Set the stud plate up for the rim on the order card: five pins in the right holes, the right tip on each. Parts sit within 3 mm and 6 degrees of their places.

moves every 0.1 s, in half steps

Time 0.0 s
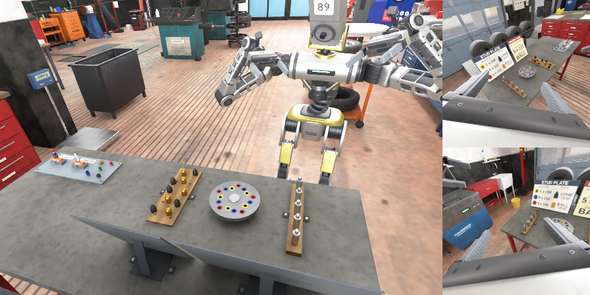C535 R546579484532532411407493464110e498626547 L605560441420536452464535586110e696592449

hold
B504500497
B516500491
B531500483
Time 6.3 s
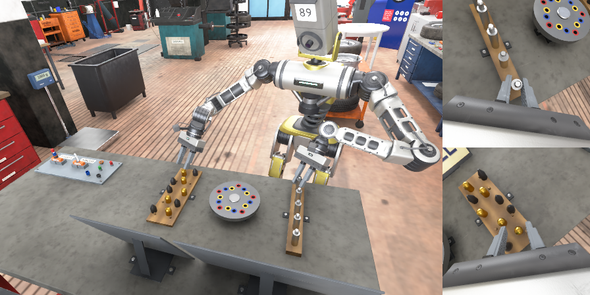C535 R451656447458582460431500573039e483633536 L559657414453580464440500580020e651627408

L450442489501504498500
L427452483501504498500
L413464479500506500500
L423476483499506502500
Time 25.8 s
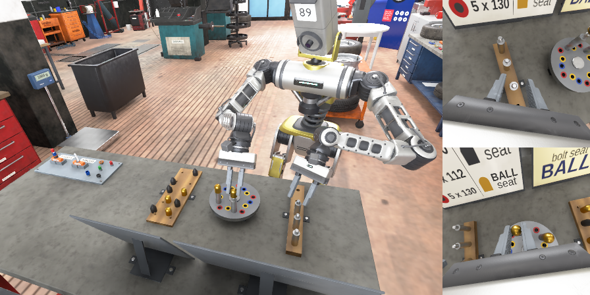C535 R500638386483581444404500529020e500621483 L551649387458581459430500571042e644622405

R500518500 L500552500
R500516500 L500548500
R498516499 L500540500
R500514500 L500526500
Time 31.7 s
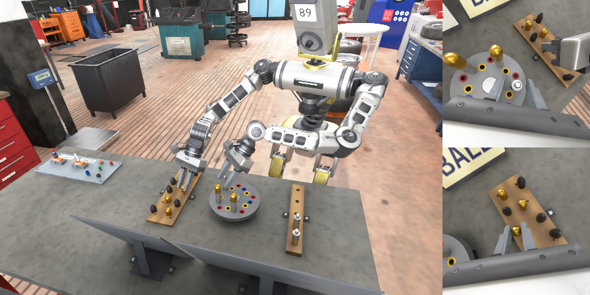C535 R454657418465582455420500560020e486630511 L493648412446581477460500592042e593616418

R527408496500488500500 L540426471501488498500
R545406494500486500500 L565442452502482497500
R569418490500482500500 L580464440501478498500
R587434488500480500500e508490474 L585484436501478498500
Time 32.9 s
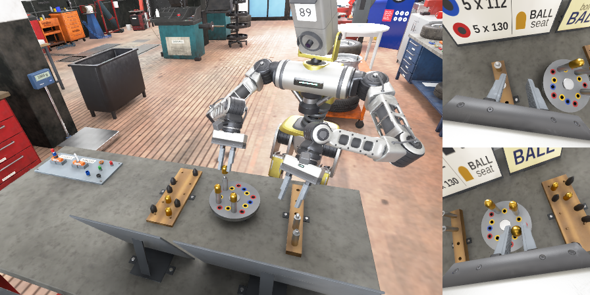C535 R494636412478582447408500539020e489627501 L542641376461582458426500567042e633617403

R498506499 L530530476
R500504500 L513524492
L503516499
L500508500
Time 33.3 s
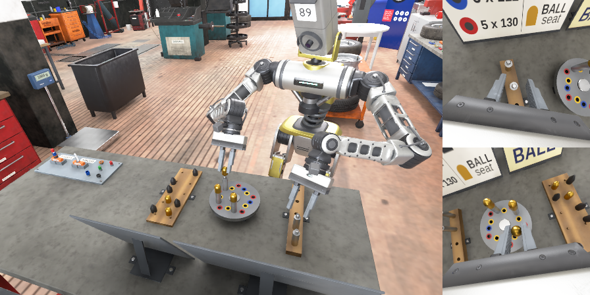C535 R494637412478582448408500539020e489628501 L547646372462582457426500567042e638619403

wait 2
L499500502
hold
L500502500
R498506499 L500516500
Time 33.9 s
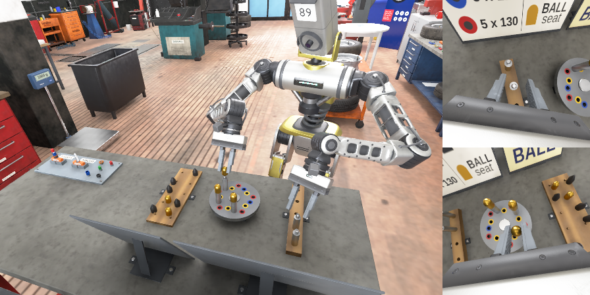C535 R494637412478582447408500539020e489628501 L547647372462582457426500567042e637619403

R498510499 L502532501
R498514499 L502546501
R500516500 L500552500
R500518500 L500550500
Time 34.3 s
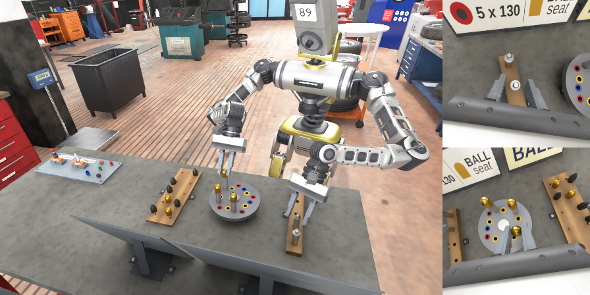C535 R494640412478582448408500539020e490629502 L547656373462582457426500567042e638623405

R500516500 L499538502
R500514500 L499526502
R500510500 L502514501
L500506500
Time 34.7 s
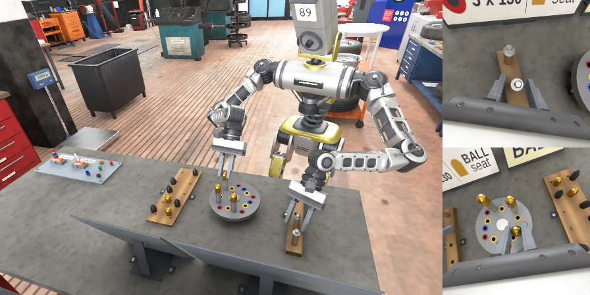C535 R494643412478582447408500539020e490630503 L547663373462582457426500567042e639625406

R500504500500500500500
hold
R500504500500500500517 L500500500500500500460
L500500500500500500460
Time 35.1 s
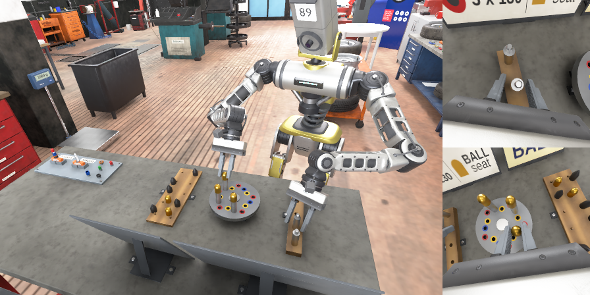C535 R494643412478582447408500539020e490631503 L547663373462582457426500567036e639625406

L500500500500500500464
hold
R500496500 L500498500
R500482500 L500492500
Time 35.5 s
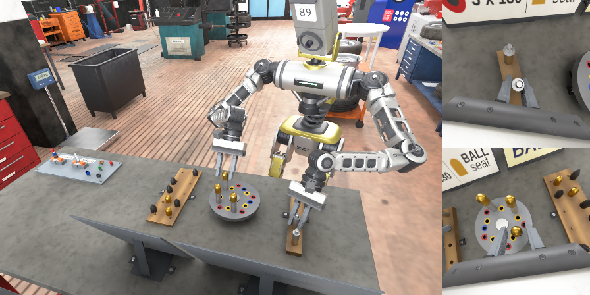C535 R494643412478582447408500539037e490631503 L547663373462582457426500567019e639625406

R497468501 L500484500
R477460499 L500476500
R452462497500502500497 L500470500
R426484497500504500500 L495454504500504500500
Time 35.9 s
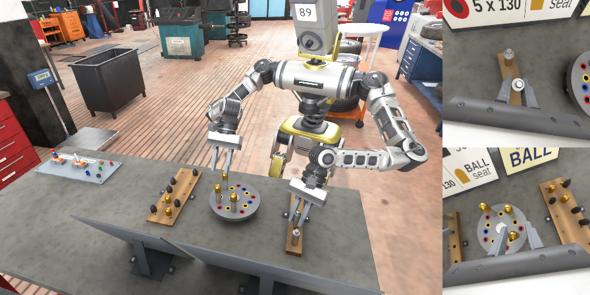C535 R490636412478582447408500539036e488626502 L547659373462582457426500567019e639624405

R408506495497506501500 L483440511500508500500
R403522494497506501500e490498515 L462438525501512498500
R403528494497506501500e495502511 L439446539501516498500
R405534495499506502500 L426462547500518500500
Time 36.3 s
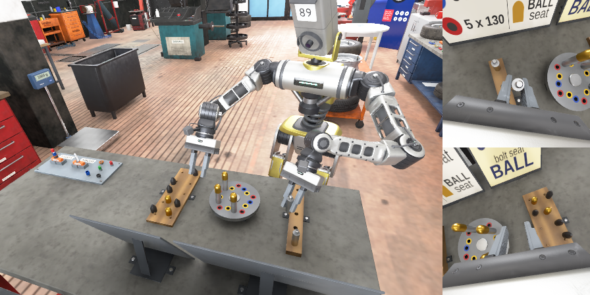C535 R468639410475581447410501543034e486625505 L539646378459582461432500573019e631619403

R407538496498506503496 L421476551499520502500
R412540495496504502500 L420488553499520502500
R417542496497504501500 L420498553500520500500
R430542494 L429508547502514501500
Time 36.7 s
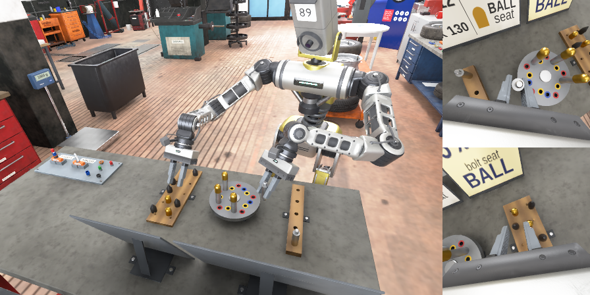C535 R450647410473580447411500546030e485623505 L523643388454582467442500582019e616617406

R448540495499502502500 L443516537501508503500
R473532497 L467524521
R491522499 L486526510
R500514500 L498520503500500500500
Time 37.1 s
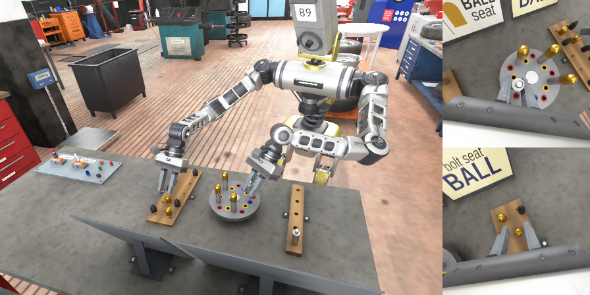C535 R440655409472580447412500547030e486623503 L513648395451582470447500585019e610618409

R500508500 L500510500
R500504500 L501506498
hold
hold
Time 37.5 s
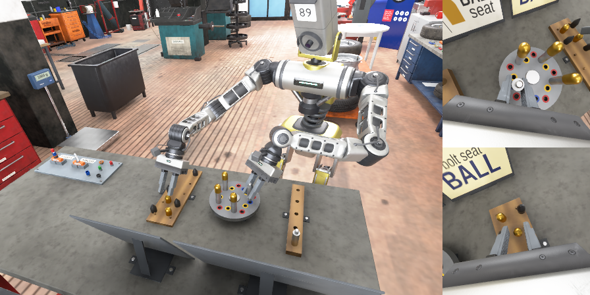C535 R440656409472580447412500547030e486624503 L513649395451582470447500585019e610619409

hold
R502508501 L502508501
R502518501 L502516501
R502526501 L502518501
R500528500 L500516500
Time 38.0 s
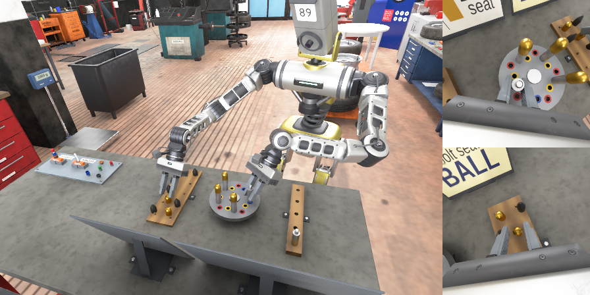C535 R441660409472580447412500547030e486625503 L513652395451582470447500585019e611621409

R500526500 L500516500
R502520501 L500516500
R500514500 L500512500
R500508500 L500508500
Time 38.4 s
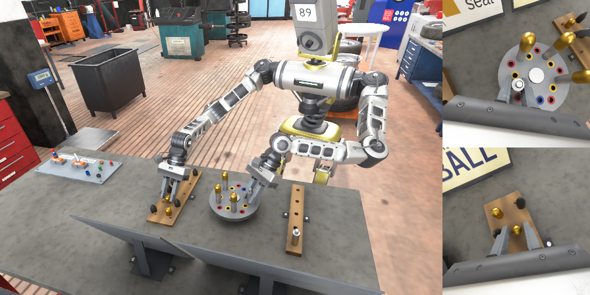C535 R441664409472580447412500547030e487626503 L513655395451582470447500585019e611622410

hold
L500508500
R498500499500500500469 L500508500501500498523
hold
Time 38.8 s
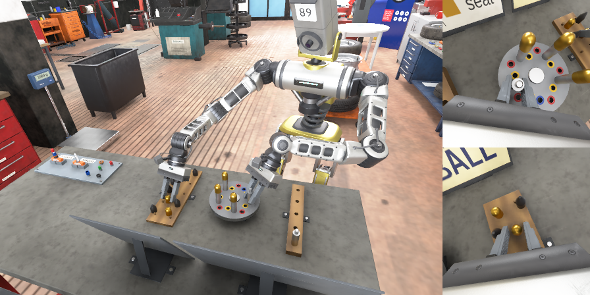C535 R441665409472580447412500547030e487627503 L513655395451582469447500585023e611622410

hold
L500500500
R500496500 L500496500
R500484500 L500484500
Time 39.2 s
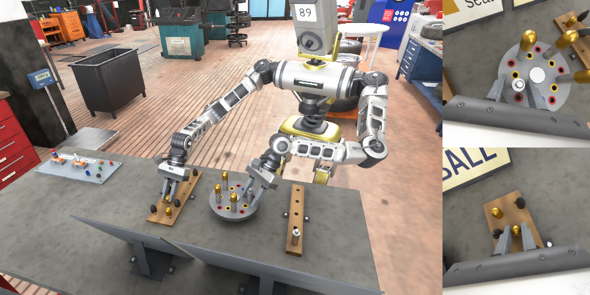C535 R441664409472580447412500547020e487627503 L513656395452582470447500585042e611622410

R500468500 L501466498
R504446501 L502444497500496500500
R514428497500498500500 L507426493500492500500
R533418493500494500500 L520422477500488500500
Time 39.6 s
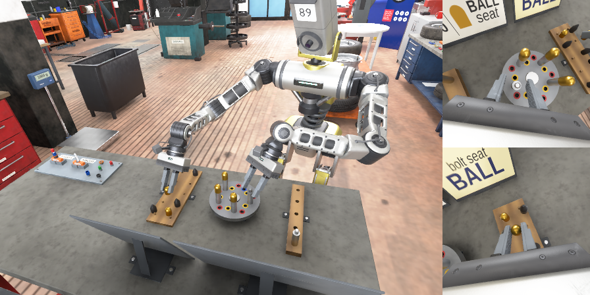C535 R443651409472580446411500546020e485623504 L514642394453582468444500583042e610617408

R554420490501492498500 L536430456500484500500
R572430485501490498500e502492489 L551456437500482500500
R586442482500488500500 L561482425499480502500
R594456480500488500500 L564502420499480502500
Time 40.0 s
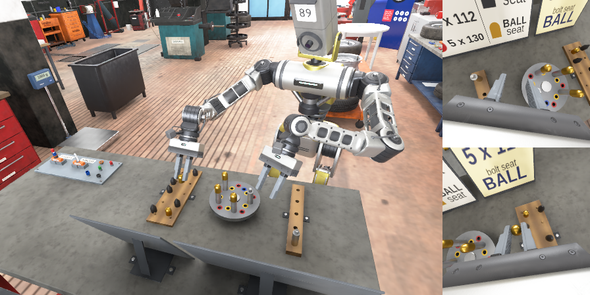C535 R460637406477580444408500539020e485621502 L526634379457582461432500574042e616612404

R599466481500486500500 L563514422499480502500
R601474480500486500500 L561526425500482500500
R602480479500488500500 L557532427500484500500
R604486480500488500500 L548536441497490501500
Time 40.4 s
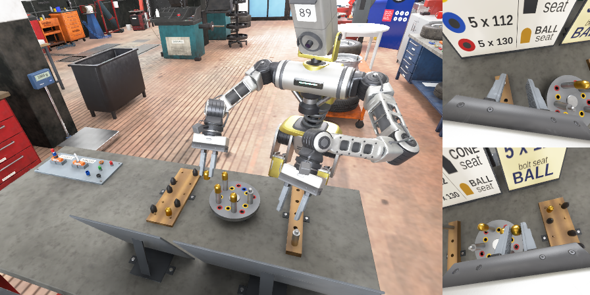C535 R482631401482580443404500530020e488621497 L539640363462581456423500564042e626614402

R604490480500488500500 L536536456
R604494480501490498500e533508464 L520530477
R601500480501490498500e537512465 L505524492
R592510484 L501516498
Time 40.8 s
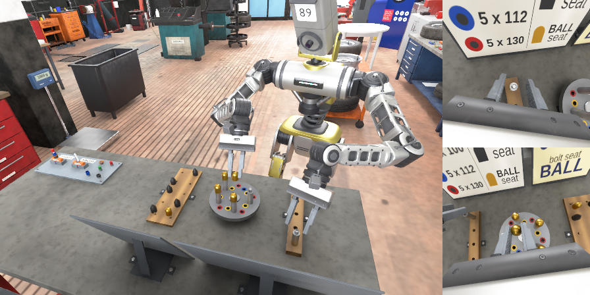C535 R505631397487580442402500522020e495623490 L542646358462581455423500564042e631616403

R576516486 L499508502
R550520490
R524524496
R507520500
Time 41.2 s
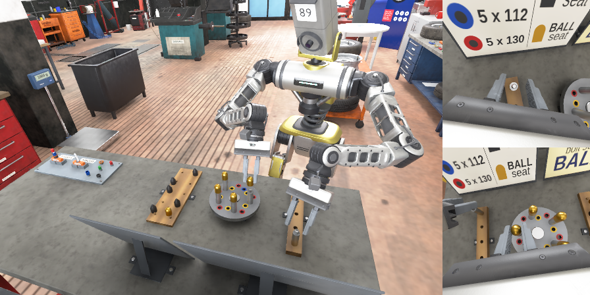C535 R514635395487580442402500522020e499625486 L542647358462581455423500564042e631617403

R500514500
hold
R500504500 L500500500
hold
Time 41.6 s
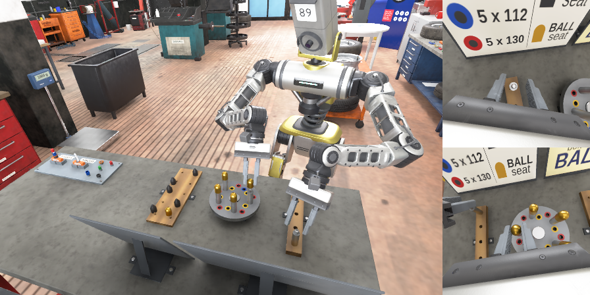C535 R514637395487580442402500522020e500626487 L542647359462581455423500564042e631617403

R500500500
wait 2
R500506500 L502516501
R499512502 L502534501
R499516502 L503546499
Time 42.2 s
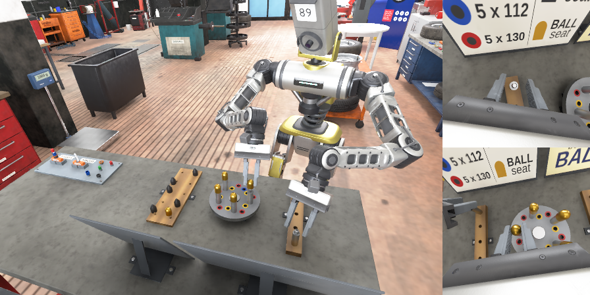C535 R514638395487580442402500522020e500627487 L542649359462581455423500564042e631618403

R500516500 L500552500
R500518500 L500550500
R500518500 L500540500
R500514500 L500526500
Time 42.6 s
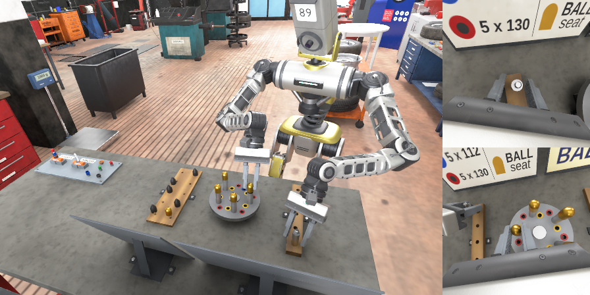C535 R514642395487580442402500522020e500628489 L542660359462581455423500564042e632623405

R500510500 L501514503
L500504500
R500502500500500500500
R500504500
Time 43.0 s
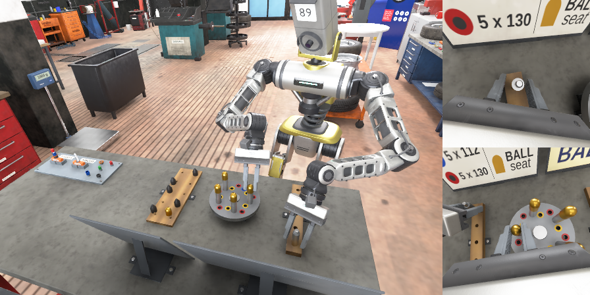C535 R514643395487580441402500522020e500629489 L543663359462581455423500564042e632623405

R500504500500500500517 L500500500500500500460
L500500500500500500460
L500500500500500500461
hold
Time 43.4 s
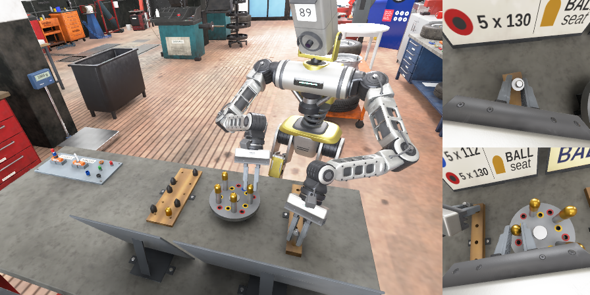C535 R514643395487580441402500522020e500629489 L542663359462581455423500564019e632623405

hold
hold
R500500500
hold
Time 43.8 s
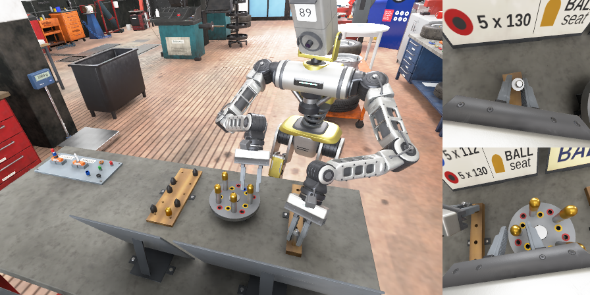C535 R514644395487580441402500522037e500629489 L542663359462581455423500564019e632623405

R500496500
R500482500 L500494500
R496464499 L500486500
R471456500500502500500 L500474500
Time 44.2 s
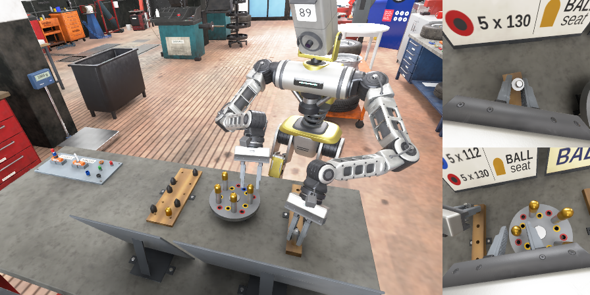C535 R514640395487580441402500522037e499627488 L542661359462581455423500564019e632623405

R441456499500506500500 L501464503
R412474500500512500500 L497448519501502498500
R396492499500518500500 L493436541501508498500
R390506500500520500500 L482442567500514500500
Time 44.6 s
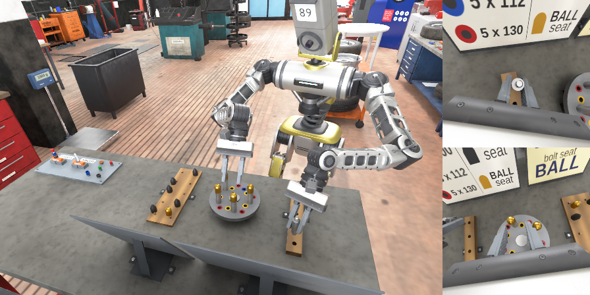C535 R499634395483580442404500528037e494622490 L542652362462581455424500565019e632619404

R392512501500522500500 L472458590503520499500
R393518499499522502500 L460472598503524499500
R392522501499522502500e495496504 L451480600500526500500
R395528500499522502500 L445488598500526500500
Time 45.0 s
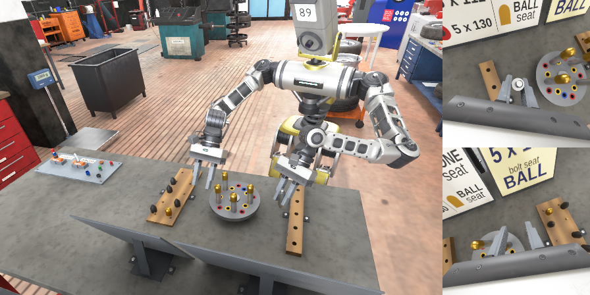C535 R475637395474580446410500544037e492620491 L535644381456582463435500576019e628618404

R397534500499522502500 L440492595500526500500
R400538499499518502500 L434496590500526500500
R408544497497514501500 L428502584499522502500
R429550499497510501500e501484491 L429510568501516503500
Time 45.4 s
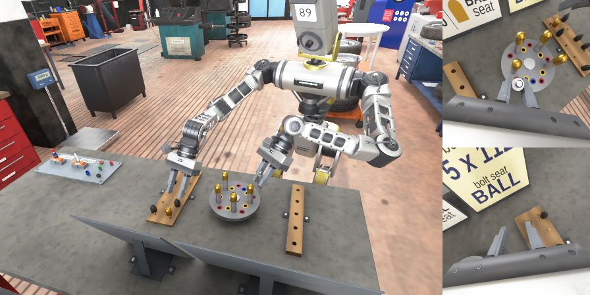C535 R450646395465579450418500557037e492617489 L519643404449581472453500588019e616619407

R451552499499504502500e503488492 L434518550
R474540500 L454522530500504500500
R493528500 L476524511
R501516498 L493520500
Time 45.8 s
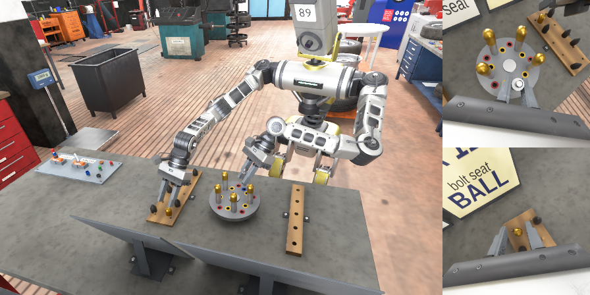C535 R443654395464579451419500559037e493615488 L509647411448581474457500590019e607620411

R501508498 L499514502
L502506501
L501502498
hold
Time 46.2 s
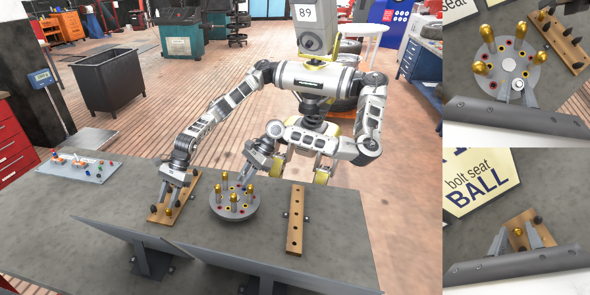C535 R443656395464579450419500559037e493616488 L509650411447581475457500590019e607621411

L500500500
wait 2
R501508498 L500502500
R501518498 L499508502
R503526499 L499512502
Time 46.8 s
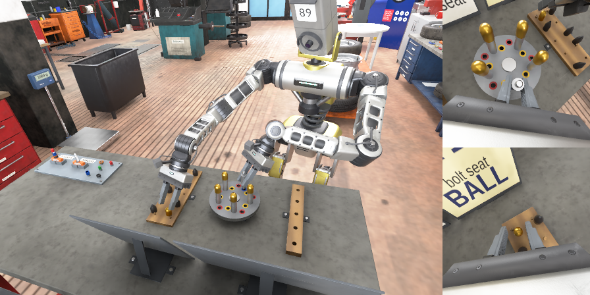C535 R443658395464579450419500559037e493616487 L509651411447581475457500590019e607622412

R500528500 L500514500
R499526502 L502516501
R500520500 L502516501
R500514500 L500514500
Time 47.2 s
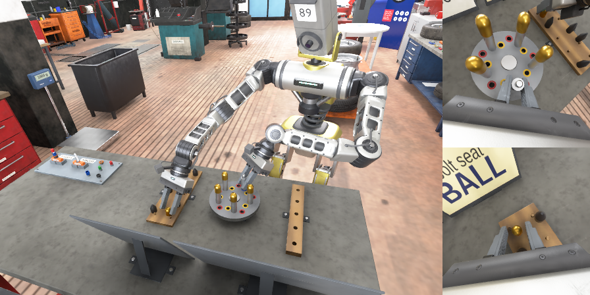C535 R443663395464579450419500559037e495618487 L509654411447581475457500590019e607623412

R500508500 L500510500
hold
hold
R500502500500500500462 L500504500500500500523
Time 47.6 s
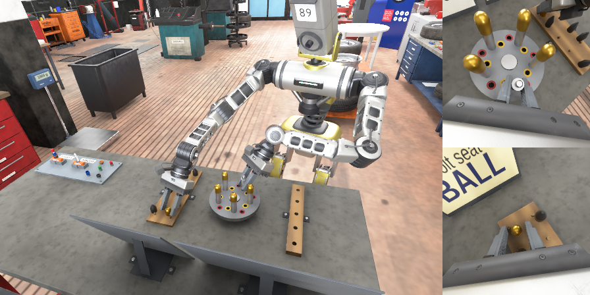C535 R443664395464579450419500559037e495618487 L509655411447581474457500590019e608624412

hold
hold
R500500500
hold
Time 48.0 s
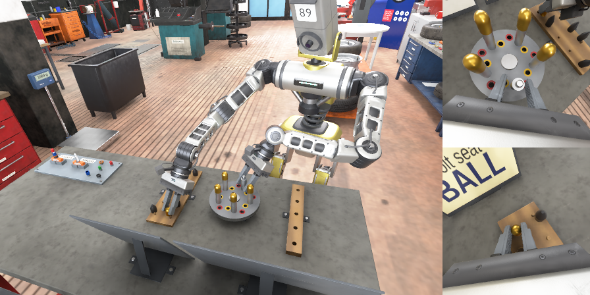C535 R443665395464579450419500559020e495618487 L509655411447581474457500590043e608624412

hold
R500498500 L500498500
R500486500 L500484500
R500470500 L500466500
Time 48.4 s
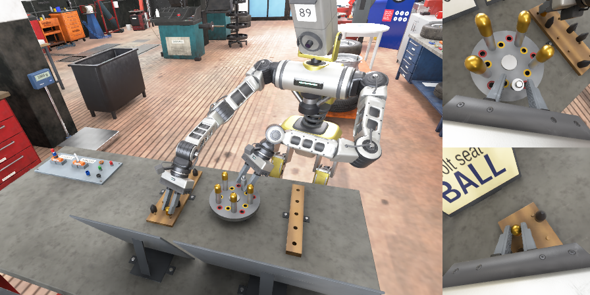C535 R443663395464579450419500559020e494618487 L509653411447581474457500590042e608623412

R503450499 L503442499500498500500
R509434501500498500500 L507426497501494498500
R527420506500494500500 L522420488501490498500
R546418511500488500500 L542422480501486498500
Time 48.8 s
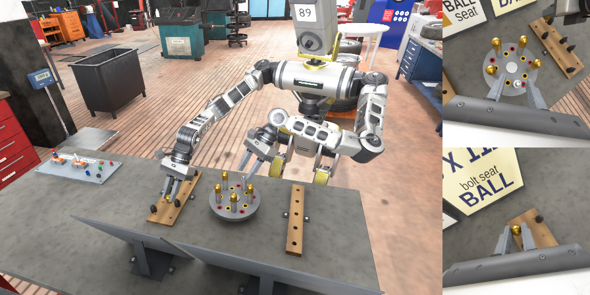C535 R446650395465579450418500557020e491615490 L511639410448581473453500588042e606617410

R562428514500486500500 L564438468501482498500
R576440519501484498500 L578458458501480498500
R587454521501484498500e490514522 L587474454501480498500
R591464521501482498500e495518518 L590486454501480498524
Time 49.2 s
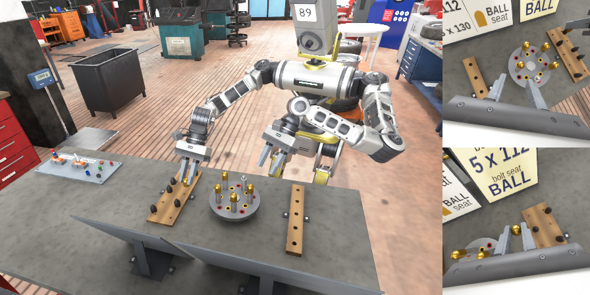C535 R462636399471579446412500547020e487617496 L527629402454582466441500581042e617613404

R596472522501482498500 L590496454501480498500
R597480523500482500500 L590500454500480500531
R599486524500484500500 L590500454500482500500
R601490525500484500500 L588500457498484499514
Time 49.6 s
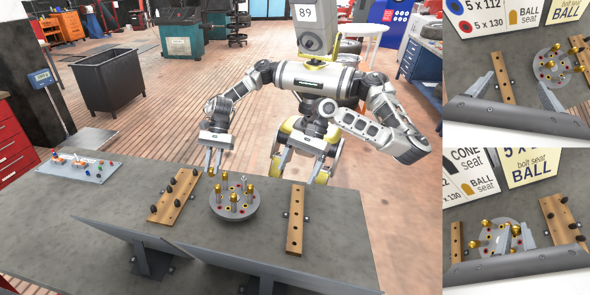C535 R486631405479579442406500534020e486620499 L550628390459582459429500570102e634613402

R600496522500486500500 L575500463498486499500
R597504523501488498500 L560498470500490500506
R587510521 L539496480501494498500
R572516518 L524496489501496498500
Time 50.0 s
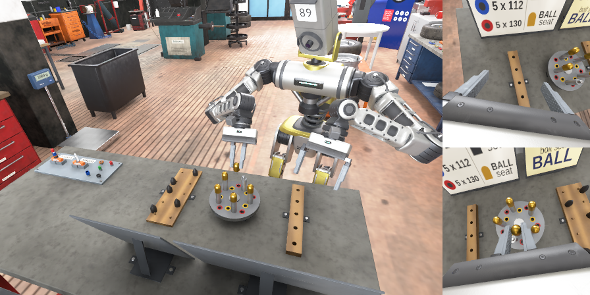C535 R504631409483579441404500528020e488624499 L561628385462582457424500565110e646613402

R543522511500498500500 L509496494
R521524504
R506520502
R503512499
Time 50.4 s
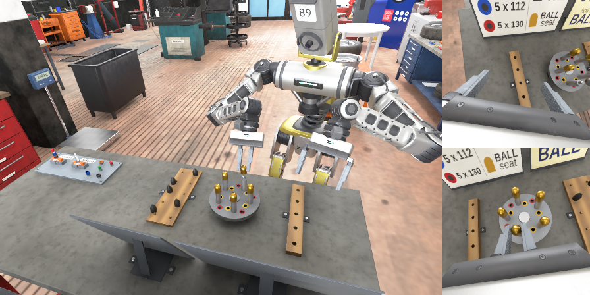C535 R510636411483579441404500527020e490627499 L562627384463582457424500565110e647613402

R500506500
R500504500
hold
hold
hold
